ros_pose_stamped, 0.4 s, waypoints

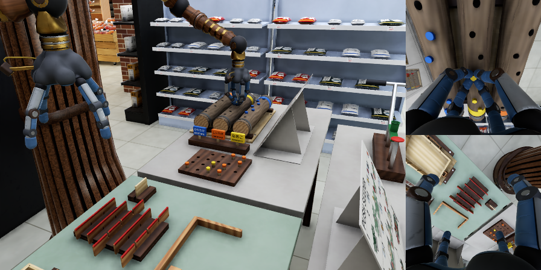R 474 -421 339, 0 0 -100, 0 100 0, 195, tips 0 -110 179, 109 0 179, 0 109 179, -109 0 179. L 506 531 118, 0 0 -100, -68 -73 0, 10, tips 0 15 179, 15 0 179, 0 -14 180, -15 0 178. Base. Camera 1100 -882 621, -45 79 -41, 87 48 -2
right_pose: {position: {x: 0.4739, y: -0.4215, z: 0.3392}, orientation: {x: 0.000, y: -1.000, z: 0.000, w: 0.001}}
right_gripper: {position: 0.1954}
right_thumb: {thumb_x: 0.0000, thumb_y: -0.1096, thumb_z: 0.1789}
right_index: {index_x: 0.1094, index_y: 0.0000, index_z: 0.1790}
right_middle: {middle_x: 0.0000, middle_y: 0.1094, middle_z: 0.1790}
right_ring: {ring_x: -0.1094, ring_y: 0.0000, ring_z: 0.1790}
left_pose: {position: {x: 0.5059, y: 0.5311, z: 0.1175}, orientation: {x: -0.930, y: 0.368, z: 0.001, w: 0.001}}
left_gripper: {position: 0.0096}
left_thumb: {thumb_x: 0.0000, thumb_y: 0.0148, thumb_z: 0.1792}
left_index: {index_x: 0.0146, index_y: 0.0003, index_z: 0.1787}
left_middle: {middle_x: -0.0004, middle_y: -0.0144, middle_z: 0.1796}
left_ring: {ring_x: -0.0152, ring_y: -0.0003, ring_z: 0.1784}
base: {forward: 0.0000, left: 0.0000, turn_left: 0.000}

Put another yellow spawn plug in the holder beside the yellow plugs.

right_pose: {position: {x: 0.4737, y: -0.4212, z: 0.3395}, orientation: {x: 0.000, y: -1.000, z: 0.001, w: 0.000}}
left_pose: {position: {x: 0.5060, y: 0.5309, z: 0.1223}, orientation: {x: -0.930, y: 0.368, z: 0.000, w: 0.001}}
left_gripper: {position: 0.0118}
left_thumb: {thumb_x: 0.0000, thumb_y: 0.0167, thumb_z: 0.1791}
left_index: {index_x: 0.0160, index_y: 0.0002, index_z: 0.1785}
left_middle: {middle_x: -0.0004, middle_y: -0.0159, middle_z: 0.1795}
left_ring: {ring_x: -0.0167, ring_y: -0.0003, ring_z: 0.1783}
base: {forward: -0.0001, left: -0.0001, turn_left: 0.000}
